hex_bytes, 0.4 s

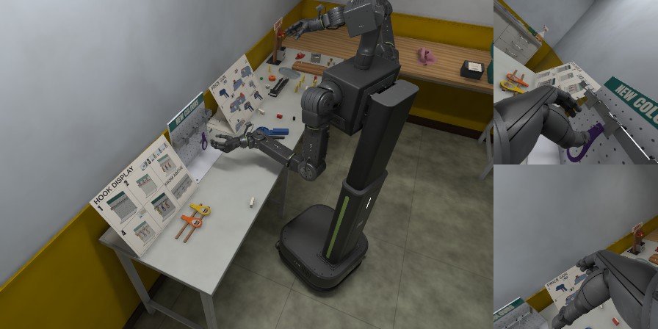R 199 601 1428, -79 54 -29, -30 7 95, 81, tips 13 -10 103, 18 89 104, 3 90 105, -11 90 102, -24 88 86. L -148 970 1150, -91 2 42, 42 3 91, 33, tips 12 -16 105, 20 -62 105, 5 -62 105, -8 -34 55, -18 -33 50. Base. Camera 1154, 0 70 71, 100 0 0

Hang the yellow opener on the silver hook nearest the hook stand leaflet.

8008008008008008000008008008008008008008008008008008008008008008007FC8097F7800800800971800800800800800800800800800800800800800800800800800800
